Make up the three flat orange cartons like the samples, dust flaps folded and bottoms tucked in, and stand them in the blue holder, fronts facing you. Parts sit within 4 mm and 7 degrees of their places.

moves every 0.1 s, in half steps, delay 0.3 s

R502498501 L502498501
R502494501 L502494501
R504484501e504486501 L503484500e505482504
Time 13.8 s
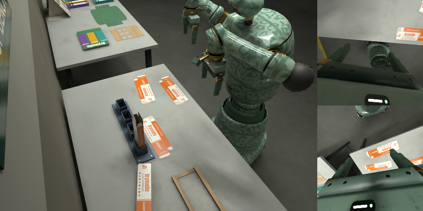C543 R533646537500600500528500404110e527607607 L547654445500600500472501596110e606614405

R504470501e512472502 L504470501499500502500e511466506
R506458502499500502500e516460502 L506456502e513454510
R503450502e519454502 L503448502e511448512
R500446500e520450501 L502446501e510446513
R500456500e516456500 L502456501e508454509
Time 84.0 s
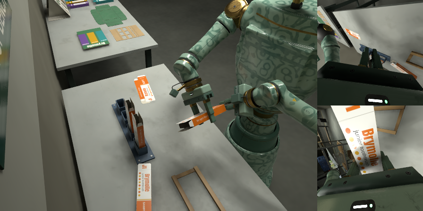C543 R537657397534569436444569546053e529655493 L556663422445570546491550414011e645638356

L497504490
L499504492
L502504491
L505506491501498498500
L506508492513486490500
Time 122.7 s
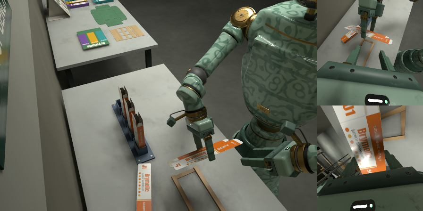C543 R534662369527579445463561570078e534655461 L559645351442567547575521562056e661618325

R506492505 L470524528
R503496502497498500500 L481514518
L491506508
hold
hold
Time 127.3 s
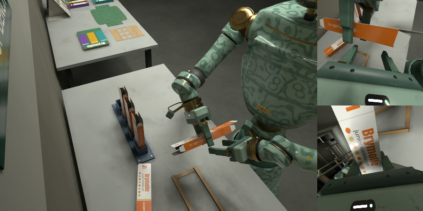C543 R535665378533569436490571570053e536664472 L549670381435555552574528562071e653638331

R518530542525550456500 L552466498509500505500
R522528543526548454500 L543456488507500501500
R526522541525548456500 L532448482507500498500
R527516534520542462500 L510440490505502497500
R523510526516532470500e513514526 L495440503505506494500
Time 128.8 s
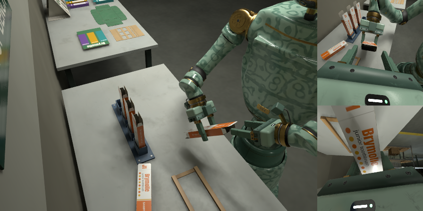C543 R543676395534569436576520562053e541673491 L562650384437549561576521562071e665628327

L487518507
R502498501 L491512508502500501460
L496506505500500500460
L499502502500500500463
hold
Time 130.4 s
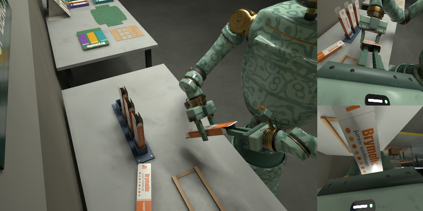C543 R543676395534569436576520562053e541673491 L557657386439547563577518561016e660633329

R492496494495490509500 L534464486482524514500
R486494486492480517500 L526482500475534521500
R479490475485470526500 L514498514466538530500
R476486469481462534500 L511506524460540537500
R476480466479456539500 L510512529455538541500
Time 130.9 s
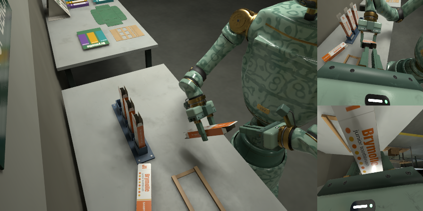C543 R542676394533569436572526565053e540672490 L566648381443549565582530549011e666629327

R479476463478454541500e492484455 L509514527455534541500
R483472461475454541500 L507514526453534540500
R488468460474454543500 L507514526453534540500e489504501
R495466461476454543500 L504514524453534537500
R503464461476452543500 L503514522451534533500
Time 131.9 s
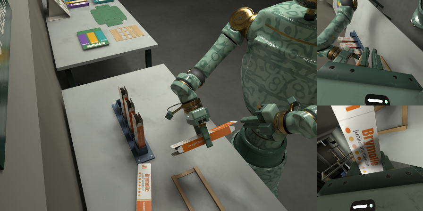C543 R535662375534569437473572564053e535661468 L569654393447565554543576452011e659634329

R509486492492486514500 L499504507487506507500
hold
hold
hold
R502498501500500500500
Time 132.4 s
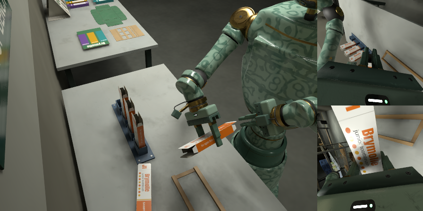C543 R538657371534569437444569546053e536659463 L568656396444569546526567431011e656634329

L500500500498500499500
L493502505495504503500
L490504510492510507500
L488504511493510505500
L490502510495508503500
L488510511
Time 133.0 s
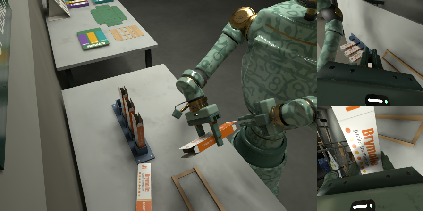C543 R538657371534569437444569546053e536659463 L567657396444569546524566429011e654635330

L483520515496504502500
L479524514489512507500
L478520508482522516500
L480514497478526518500
L483504486479526517500
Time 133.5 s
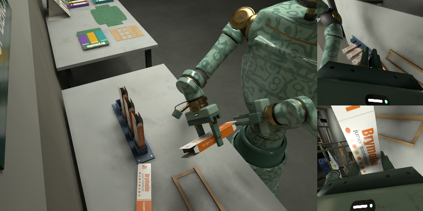C543 R538657371534569437444569546053e536659463 L564660400445570546517563424011e649638331

L485500478484518513500
L486502476491510508500
L488502480
R502500501 L487500484
L488498486
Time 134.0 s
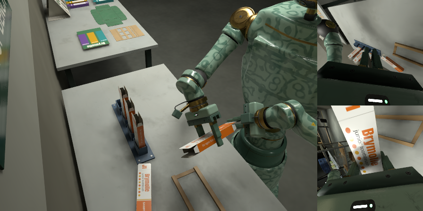C543 R538657371534569437444569546053e536659463 L558663397445570546492550414011e647639332

L490498484
L492498484
L494500485
L497502485
L500504484501498498500
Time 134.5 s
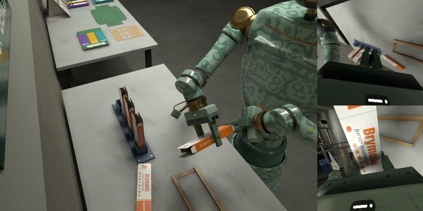C543 R537656371534569436445569547053e536659463 L557663394445570546491550414010e647639332

L501504486512484492500
L500502487522470482500
L499502489530462475500
L499502489535458472500
L500502490536454470500
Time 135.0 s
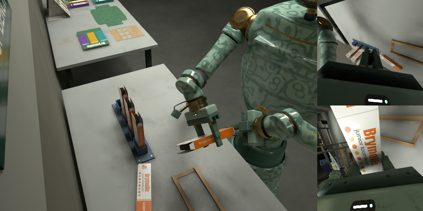C543 R538656371533569436445570547054e536659463 L557665391445569546499555416012e650639332

L501500493538454469500
L503498500536456470500
L503496505534460473500
L500490510523472480500
L497486513
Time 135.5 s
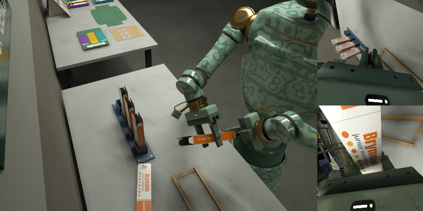C543 R538657371533570436445569547054e536659463 L557666390445570546543571444012e651639332

L497490508491512508500
L499498502475532521500
L498500496466542530500
L499500494462548531500
L496500492458550533500
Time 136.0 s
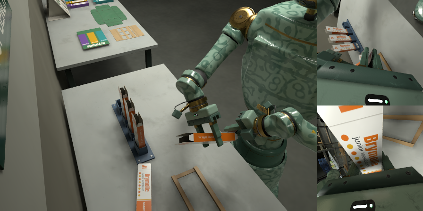C543 R538657371534569437444569546053e536659463 L557665392445570546552571453011e649638332

R504500501500498500500 L495500491457550535500
L493498489460550535500
L493496487464546530500
L492494488468540528500
R508506503499496502505 L490492490473532524500
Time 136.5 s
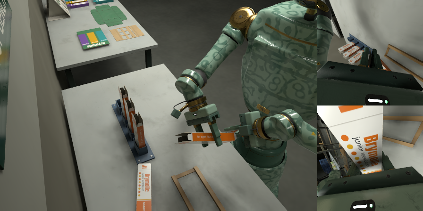C543 R538656371534569436445570546053e536659463 L556666391445570546509559420011e649639332

R503502502499498502500 L499496502486518512500
L505496509499502502500
L507494513507492495500
L507494513510486490500
L504494514517480485500
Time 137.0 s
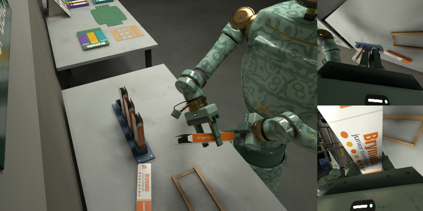C543 R538656371535569436445570545053e536659463 L555665389445570546472536411011e649639332

L503494512520478485500
L501494508513486490500
R500498500 L500496503507494495500
L500498500507492495500
L497498498509488492500
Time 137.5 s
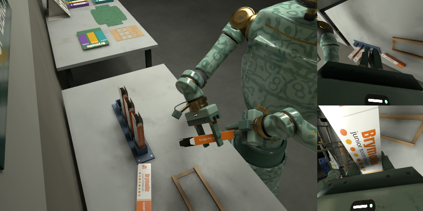C543 R538657371535569437444570545053e536659463 L556664392445570546488548413011e649639332

L495498496508490493500
L497500495505494497500
hold
L502502497
L502504497
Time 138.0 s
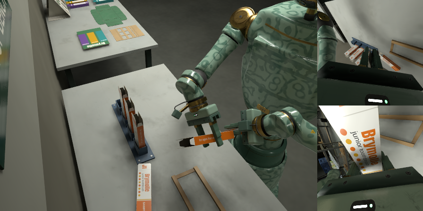C543 R538657371535569437444570545053e536659463 L556664392445570546499554416011e648638332

L499502494
L495500491
L490498490
L492498494
hold
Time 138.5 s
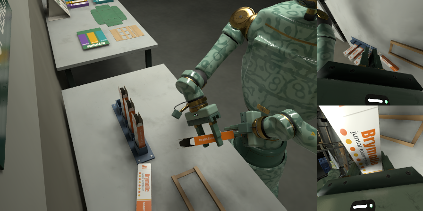C543 R538657371535569436444570545053e536659463 L556665391445569546500555417011e649639332

hold
hold
L503498502
L509502507
L525508517
L537512524
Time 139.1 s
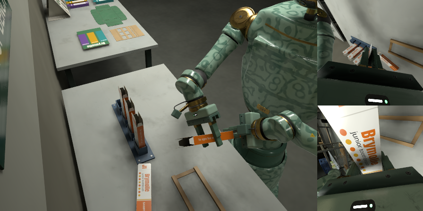C543 R538657371534569436444570545053e536659463 L554665389445569546500555417011e649639332

L528508520
hold
L502500501
hold
hold
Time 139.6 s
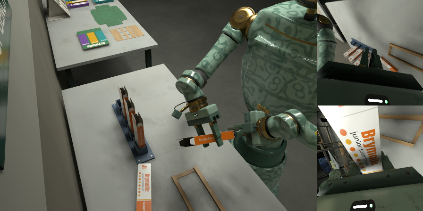C543 R539657371535569437444570545053e536659463 L560666393445569546500555417011e652640332

hold
hold
L509488495
L520474485
L534458473
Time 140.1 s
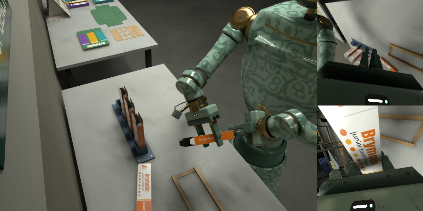C543 R538657371535569437444570545053e536659463 L560667393445569546500555417011e652640332

L542448467501498498540
L535450462508490493540
L521460461517480485540
L500478462533462475511
L481492459546446465500
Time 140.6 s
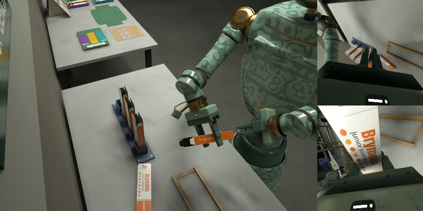C543 R538657371535569436444570545053e536659463 L567657387444569546502556417029e662632328

L470502461552438460500
L465502460555436457500
L465502460555436457500
L468502460554436458500
L468504460555434457500
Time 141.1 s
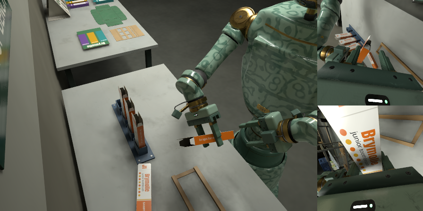C543 R538657371535569437444570545053e536659463 L565654377444569546544572446055e663628327

L467504461556436458500
L466504465552438460500
L465508470548444462500
L462514487539456470500
L458524505527468478500
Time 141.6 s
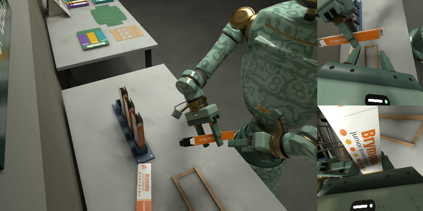C543 R538657371535569437444570545053e536659463 L555655365443567548582550527055e656626327

L452532526516480487500
L452536538507492495500e450512511
L460532537
L472520529
L483502522
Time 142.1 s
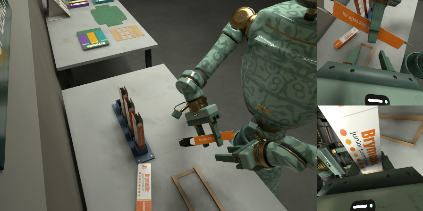C543 R538657371535569437444569545053e536659463 L545660365443567548576521562055e648627328

L488488521
L491478518
L492478519
L491476521
L491478518
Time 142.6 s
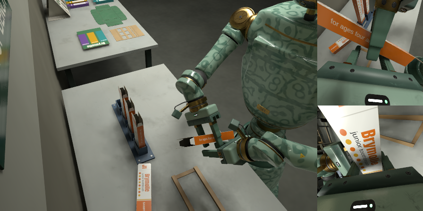C543 R538657371535569437444570545053e536659463 L538664372443567548576520562055e640628330

L492480514
L495488509
L505502494
R508510496501502498500 L515518481503500502515
R502512501505508494500 L522532479502500504500
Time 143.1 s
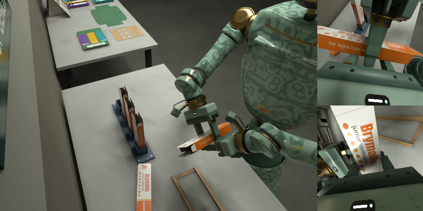C543 R537656372534569436444569545053e535659464 L536660375444568547576520562055e637626331

R494512508508516486500 L526540493502502507500
R486520517513526477500 L529538518503502512500
R485526526518536468500 L533530539505502517500
R487532533521544461500e504522534 L541518548508504516500
R491538537525550456500e507526539 L550510547509506515500
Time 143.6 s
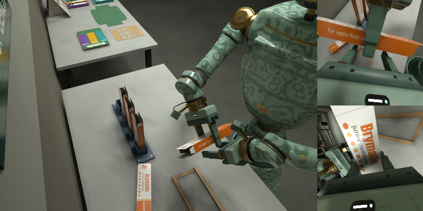C543 R538658372534569437451571551053e536660464 L540666372442565549576521562070e643631330

R496538540526552454500e508524545 L555496536508504512500
R502536542526552454500e508524547 L560486524508502509500
R509532543525550456500 L558474510508502506500
R516532544526550454500 L555466498509500505500
R523528541525548456500 L544454486509500502500
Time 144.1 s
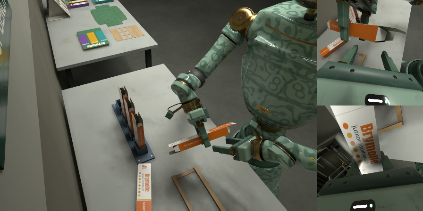C543 R535668381534569436509565575053e537667477 L553670383435553555574527562070e659638330

R529524541525548456500 L532446482506500499500
R527516534520542462500e515518535 L512440492504502495500
R523510526516534470500e516514525 L496438502505504494500
R516506515511522480500 L488450511504506495500
R509502507506510489500 L488466516502504497500
